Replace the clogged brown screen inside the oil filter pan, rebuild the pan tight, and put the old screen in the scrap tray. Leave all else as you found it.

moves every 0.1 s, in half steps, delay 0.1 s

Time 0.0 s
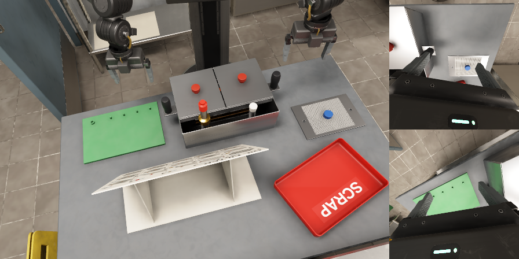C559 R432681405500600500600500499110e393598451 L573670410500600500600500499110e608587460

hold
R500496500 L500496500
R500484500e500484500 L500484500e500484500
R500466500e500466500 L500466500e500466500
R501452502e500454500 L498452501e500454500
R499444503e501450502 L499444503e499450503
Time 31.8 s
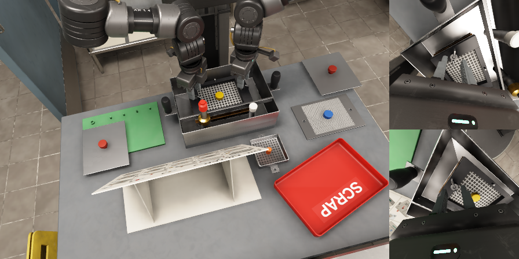C559 R484688394500600500549500587032e431595378 L525689403500600500452500412032e578589401

R501512502500496500500 L502518499500488500500
R501526502500492500500 L502522499500490500500
R501532502 L500526500500494500500
R500530500 L500526500
R500520500 L500516500
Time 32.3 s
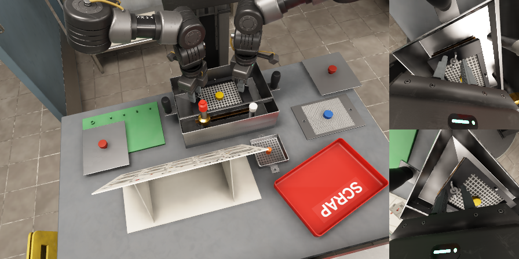C559 R484694394500600501546499589032e431599377 L525694403500600500459500409032e578594400

L500506500
R501500502
R501498502498500501468 L501500502500500500468
hold
R500500500
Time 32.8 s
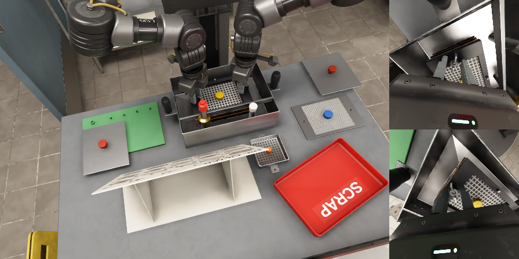C559 R484695394500600500546500589021e432601377 L525696404500600500459500409032e578596400

hold
hold
hold
hold
hold
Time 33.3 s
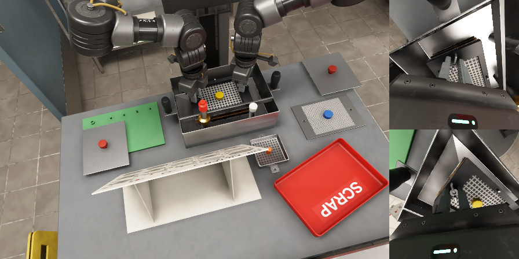C559 R484695394500600500546500589018e432601377 L526696403500600500459500409018e578596400

L500498500
R500494500 L500494500
R500490500 L500488500
hold
R501496502
hold
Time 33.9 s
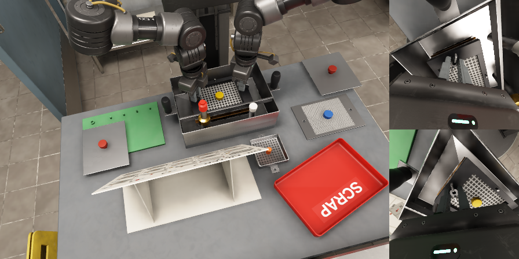C559 R484694394500600500546500589018e432600377 L526694403500600500459500409018e578595400

hold
R499476498 L504478498500498500500
R497452493499496498500 L509458491500496500500
R490434469500488500500e469444514 L532452470500486500500e538458516
R481434443500478500500e463430519 L556460448500476500500e556466521
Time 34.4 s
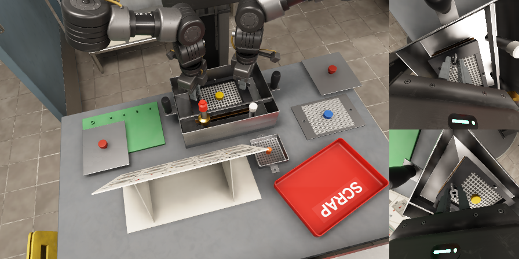C559 R484689393500600500545500589018e431596378 L526690402500600500461500408018e580591401

R466456421500470500500e456440520 L570474431500470500500e565482521
R455484411500466500500e452472515 L576490426500468500500e561496518
R449506422500468500500e453500508 L578498425500466500500e554504517
R443514438500470500500e457508506 L577498423500466500500e546504514
R440520455498472501500e451518504 L574498427499468498500
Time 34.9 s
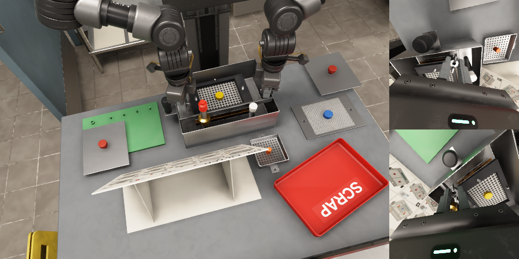C559 R474680374500600500520500598018e419585382 L545684385499600501487501401018e595587406

R434524466498474501500e448526506 L575504429499466498500
R421536476500472500500 L571526435497468499500
R410548486500468500500 L565552440497472499500
R416564499500468500500 L546578455500480500500
R424576506498472501500 L528594470500488500500
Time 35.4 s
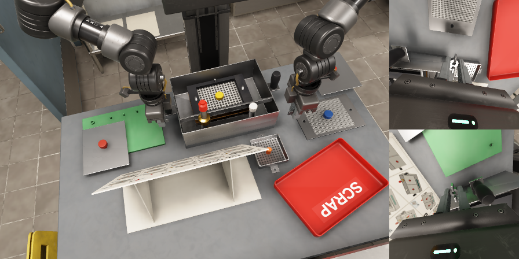C559 R455689366500600500493500600018e403592384 L564689367500600500516500401018e602593407

R447582509498482501500 L513594485497494499500
R471580509500490500500 L506586495
R489562505 L503564501
R498536501 L500536500500500500500e491522495
R500516500 L498514501e494506496
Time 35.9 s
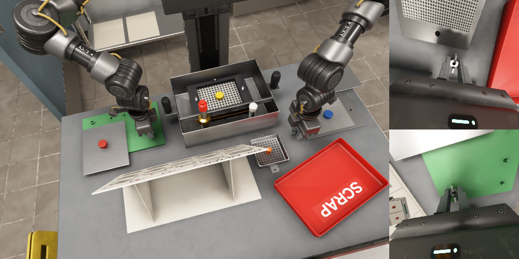C559 R443709367500600500478500598018e395606386 L568712363500600500522500402018e600610404

R499504503 Le499502498
hold
hold
R498502501500500500514
hold
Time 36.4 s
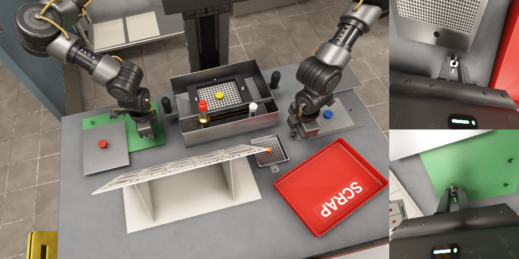C559 R443711367500600500478500598018e395607386 L568713363500600500522500403018e600611404

hold
hold
R500496500
R502476499
R502452499
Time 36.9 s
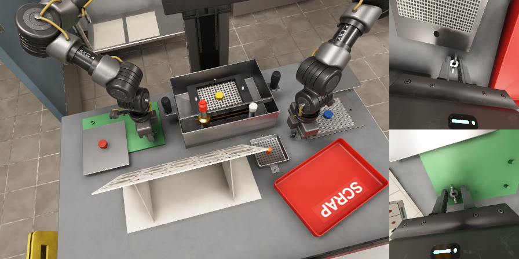C559 R443711367500600500478500598032e395607386 L568713363500600500522500403018e600611404

R501424502
R503402503
R510392507
R520392511501500502540e506426513
R537404518503500501540e523430507
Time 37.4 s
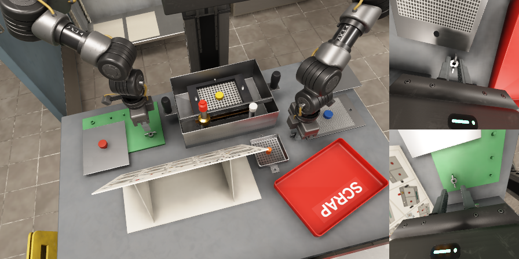C559 R444690368501600499478501598032e392594389 L568713363500600500522500403018e600611404

R555416525502500499540
R574444537500500500540
R589474546501500502531
R594504547
R596524547e591506468
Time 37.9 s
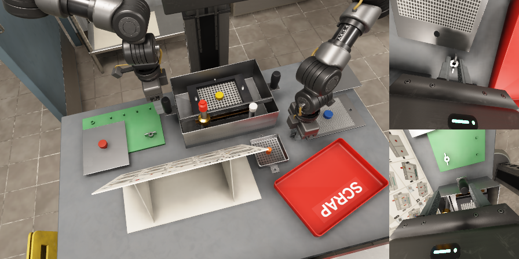C559 R459672376500600499478501598076e403581388 L568713363500600500522500402018e599611404

R593536546e596516470
R590542545e598524473
R589546546e598530478
R589546546
R589546546
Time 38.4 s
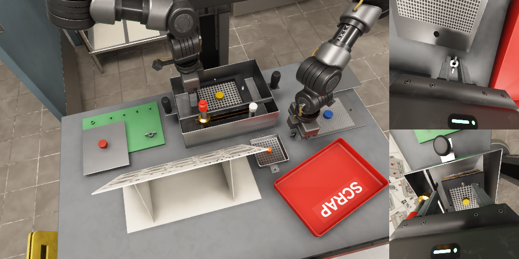C559 R484681388499600500478500598078e430586380 L568713363500600500522500403018e599611404

R583542544
R569536537
R549526526
R525512513
hold
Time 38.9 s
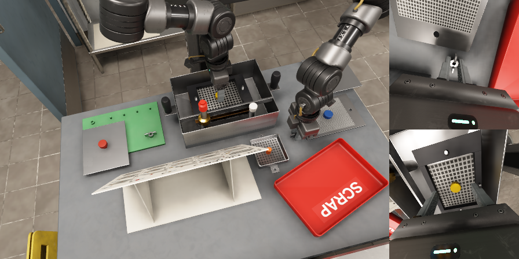C559 R504691398499600500478500598078e453595379 L568713363500600500522500402018e599611404

hold
hold
hold
R500500500
R500510500
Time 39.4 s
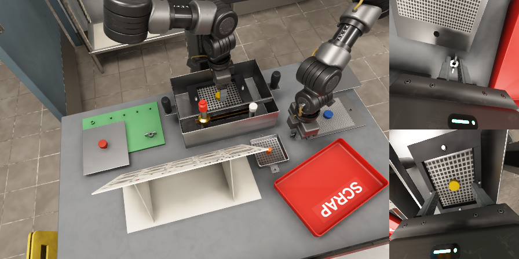C559 R505692399500600500478500598078e454595379 L568713363500600500522500402018e599611404

R498530501
R498540501e507526497
R500540500
R502528499
R501512502
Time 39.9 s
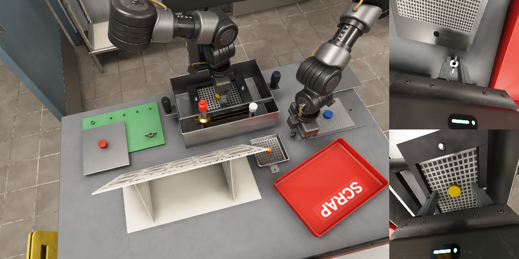C559 R505700399500600500478500598078e455601379 L568713363500600500522500403018e599611404

R498502501499500498532
R498500501
hold
hold
hold
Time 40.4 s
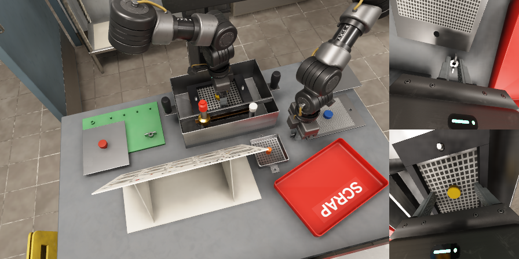C559 R505701399501600500478500598092e455602379 L568713363500600500522500403018e599611404

hold
R500490500
R500472500
R500448500
R500430500
R487420499
R467408495e453420513
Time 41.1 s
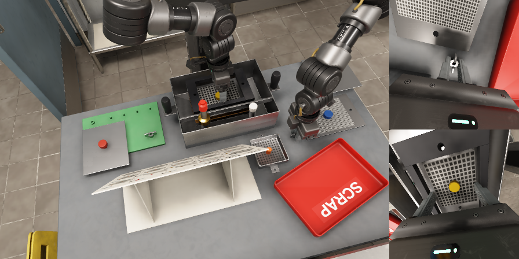C559 R504691399500600500478500598092e453596379 L568713363500600500522500403018e599611404

R442412489e429424512
R420428483
R407448478
R399462476
R398474474
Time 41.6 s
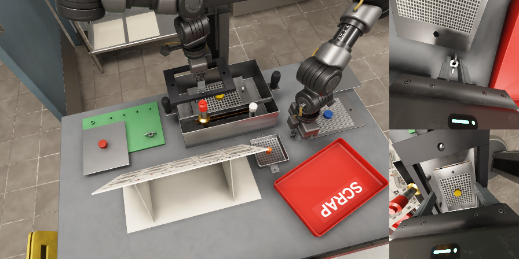C559 R485673394501600500478500597092e433581382 L568713363500600500522500403018e600611404

R397482472e388490524
R398488469e391496530
R397494467e397500535
R398498465e407490542
R405500464e419492543
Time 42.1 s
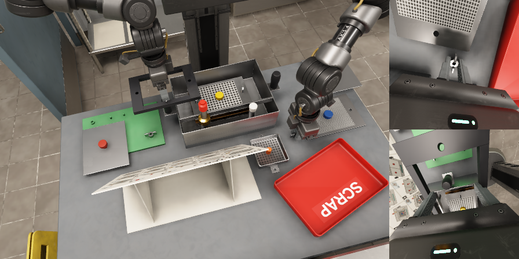C559 R458672386501600500477500597092e403580388 L568713363500600500522500403018e599611404

R408502462
R408504461
R406508457
R404514453
R409520454e454520530
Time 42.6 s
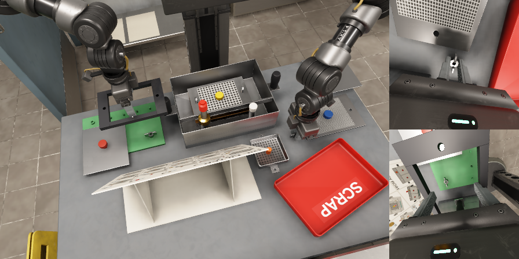C559 R432675375501600500477500597092e382584399 L568713363500600500522500403018e600611404

R412524450
R418532449
R425544451
R435558457
R448572462
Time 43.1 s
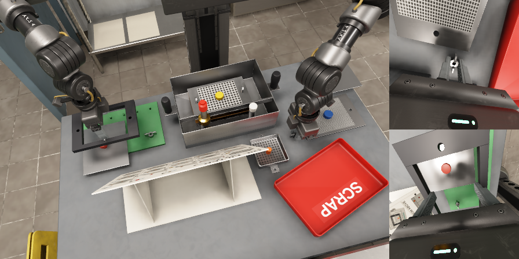C559 R409687362501600500477500597092e372592404 L568713363500600500522500403018e600611404

R466580474e502558486
R485580487e501564488
R497564497e501554493
R504538498
R506514499
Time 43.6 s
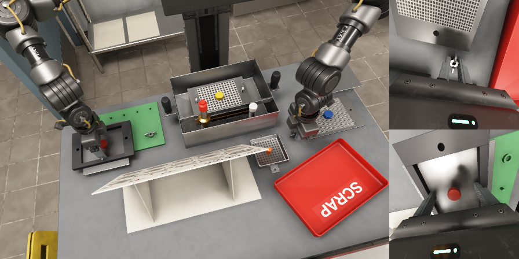C559 R402708357501600500478500598092e372608401 L568713363500600500522500403018e600611404

R505502502
hold
hold
hold
hold
hold
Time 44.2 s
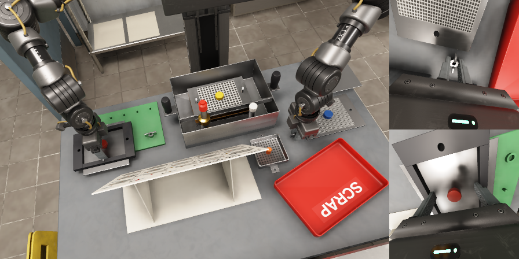C559 R403709357501600500478500598092e372609401 L568713363500600500522500402018e600611404

hold
hold
R503502501
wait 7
R503502501500500500490
R503502501500500500490
R503502501500500500490
R501502502500500500496
R501494502
R500472500
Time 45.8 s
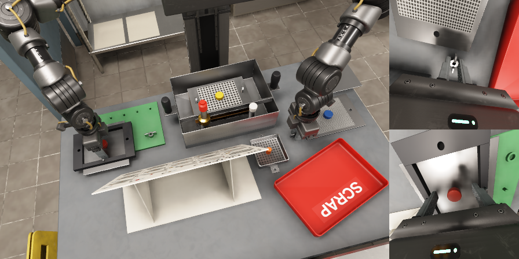C559 R403709357501600500478500598082e373609401 L568713363500600500522500403018e600611404

R503446501498498501500
R513418505498494501500
R527406512499488503468
R549410522499478503500
R568424529497470503500e517452494
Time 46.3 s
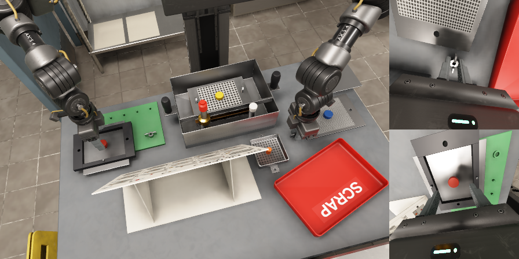C559 R406693358500600498473501596064e371602403 L568713363500600500522500403018e600611404

R578440533495466504500e526452488
R583458533495464504500e537450481
R584470535497462503500e547452477
R586476534497462503500e549460473
R586482536495462502500e553472472
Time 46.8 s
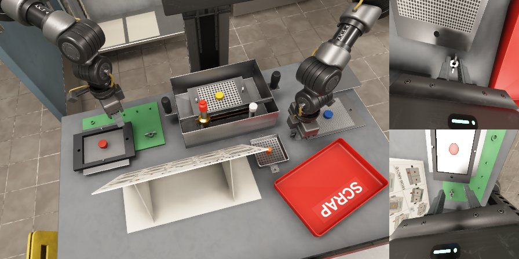C559 R426678366498600494445504583046e379589400 L568713363500600500522500403018e600611404

R584486535495464502500
R584490535496464502500
R586492534496462502500
R586494534495462504500
R586496534495464504500e585478470
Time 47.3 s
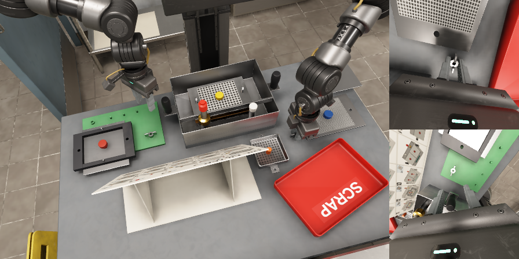C559 R448675375498599488420506559046e395583392 L568713363500600500522500403018e600611404

R586498534495462502500e590480475
R584500535495462502500e589486477
R584502535495464502500e595490481
R586504534495464502500e598494484
R586508536495462502500e602498489
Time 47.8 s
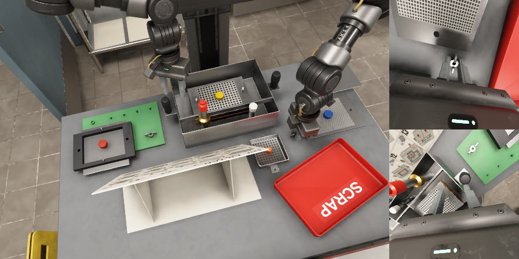C559 R471674384499598482404505528046e419578385 L568713363500600500522500403018e600611404

R586512534495462502500
R583518533495464504500
R586528534495464504500
R583544533495464502500
R572556529496468502500
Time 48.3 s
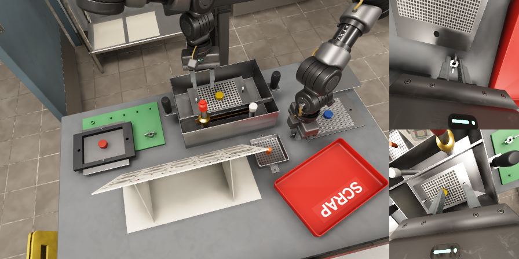C559 R494679394503597478400501494046e448580383 L568713363500600500522500403018e600611404

R546558519498480501500e564544502
R519548509497492499500e534536498
R503526503
hold
R500500500
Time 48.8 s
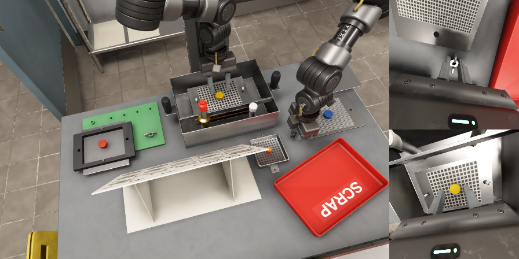C559 R505691398505597476402500478046e462591383 L568713363500600500522500403018e600611404

hold
R500506500
R498522501500498500500
R499538503
R501540502
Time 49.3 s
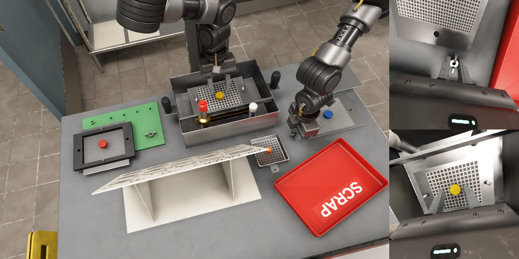C559 R505693398506597476403500478046e463593382 L568713363500600500522500402018e600611404

R500532500
hold
hold
R501500502500500500460 L500502500500500500514
R501500502500500500460
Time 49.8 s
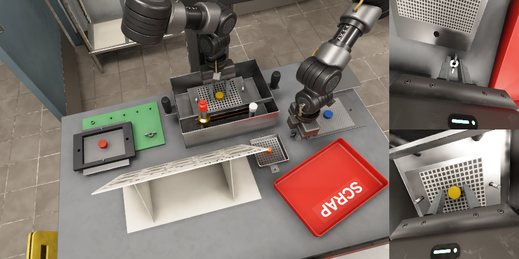C559 R505700398506597476403500477046e464599381 L568713363500600500522500403018e600611404

R500500500500500500460
hold
R500500500500500500469
hold
hold
R500486500
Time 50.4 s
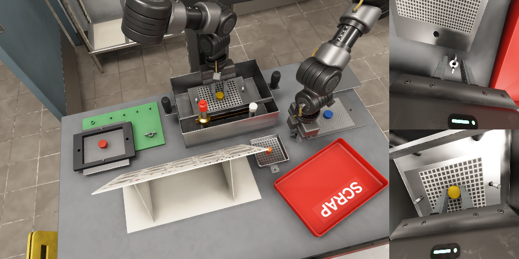C559 R505700398506597476403500477028e464599381 L568714363500600500522500402032e600611404

R500468500
R500448500
R496436502
R483422497
R465410492e444418512
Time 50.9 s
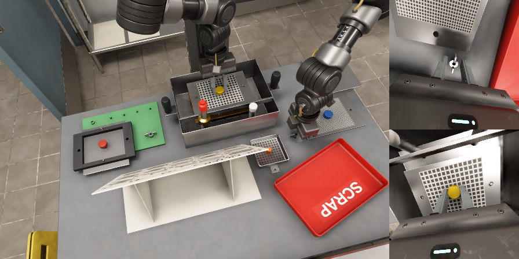C559 R505691398506597476403500478028e462591383 L568714363500600500522500403032e600611404

R444414484e417422511
R427424478e398436511
R413436473e382450512
R407446470e373464516
R404456467e369478520
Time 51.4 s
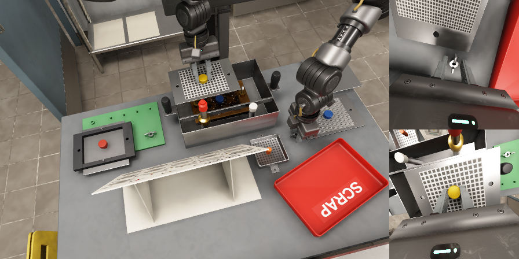C559 R489670394506597476403500477028e439573386 L568714363500600500522500402032e600611404

R400460464e365488526
R399466462e366496534
R401472461e375498543
R401474457e384492555
R403476456e394500557
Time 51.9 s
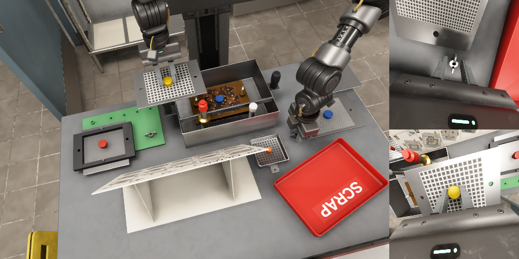C559 R463660384506597476403500477028e403570394 L568714363500600500522500402032e600611404

R404478453500502500500e399516554
R403480452e409528550
R405482446e424528545
R406482442e438526541
R411484439e454522534
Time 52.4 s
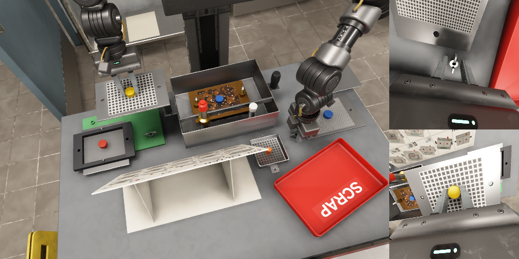C559 R437655371506597477403501478028e377575408 L568714363500600500522500403032e600611404

R414484436e466518526
R418482430e480516514
R422482425e493508503 L501498502
R426484419e506502493 L500484500
R433484414e520496480 L500464500
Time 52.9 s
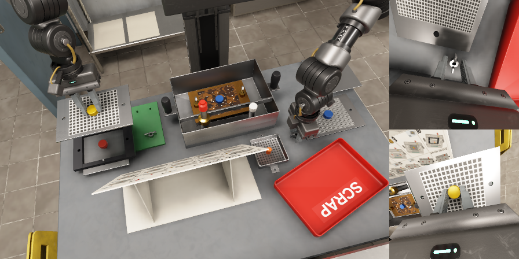C559 R414652353506597477403501478028e369580413 L568714363500600500522500402032e600611404

R442482410e533492467 L499438503
R448482405e546492457 L495414509500500500504
R459502404e557502446 L481408522
R469528407e562518439 L465414534
R479558420 L450434549
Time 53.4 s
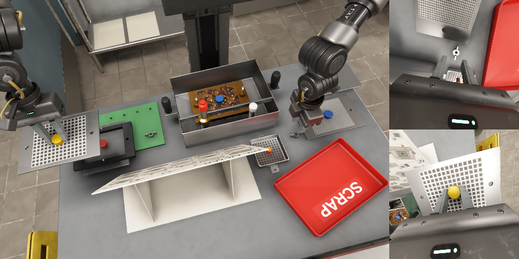C559 R398650329506597477402501478028e378579404 L566696365500600500522500403036e602599406

R489582437 L437452559
R495598456e525570458 L429468567
R499604468e516582467 L427476572
R501606478 L427484572
R504610485 L424488574
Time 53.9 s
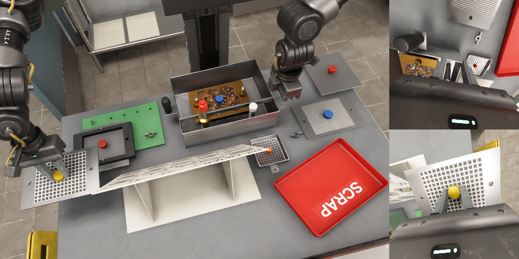C559 R394671314506597477402500478028e388595392 L550684380500600500522500403036e599591407

R507608490 L426498573e449496484
R508608494 L426510573e443500482
R506602495 L435532565
R506596499 L445554553
R506572499 L464562536
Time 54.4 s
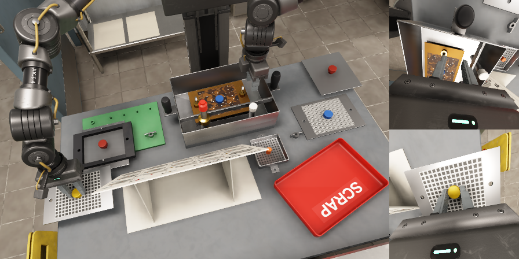C559 R393700311506597477402500478028e392613387 L530685399500600500522500403036e585591403

R506542499 L484554518
R507518501 L497536508
hold
hold
hold
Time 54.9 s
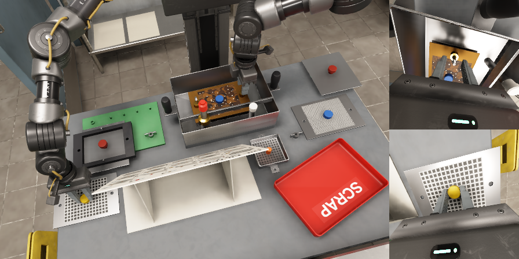C559 R394711311506597476402500478028e394621386 L525697404500600500522500403036e579601399

R502502499500500500518
L500500500
hold
hold
hold
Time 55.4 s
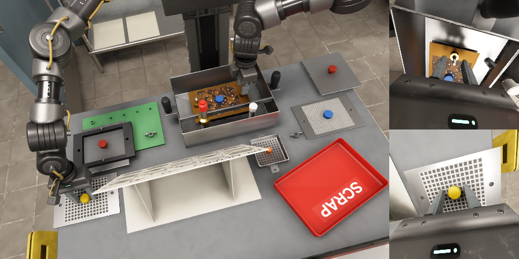C559 R394712311506597476402500478046e394621386 L525697404500600500522500403036e579601400

R501482502
R502458504500500500490
R516434515502506499500
R534418531504516498500
R553424549504526498500
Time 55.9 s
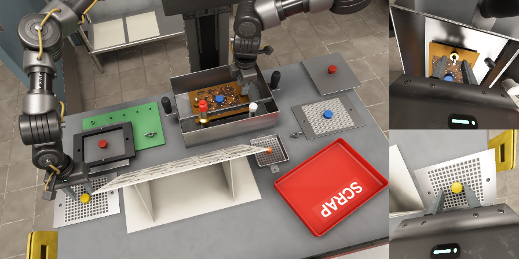C559 R396702313505597477402501481039e391615387 L525697403500600500522500402036e579601399

R566444564505534498500
R573462570507538497500
R576472571506538495500
R576476571506538495500
R577478573509538496500e509482496
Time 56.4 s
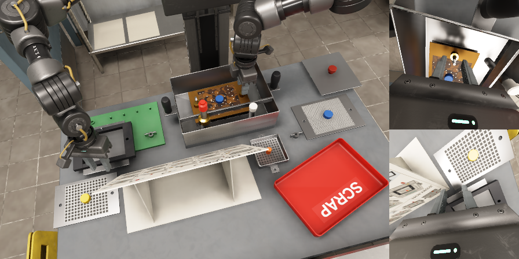C559 R414689330501598479401504513036e382606393 L525697404500600500522500402036e580601400

R579476572509538496500e520468491
R579476574507540497500e528450489
R578476575507540497500e538442487
R578476575507538497500e542450486
R579478572509538496500e548452485
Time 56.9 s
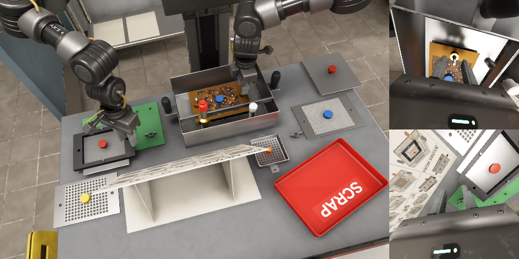C559 R435683349498599485412506547036e388596392 L525697404500600500522500402036e579601399

R579478574508540494500e552456485
R577476573507538497500e551464486
R579476574507538497500e559468484
R579478572507538497500e567460487
R579480572509538496500e568462489
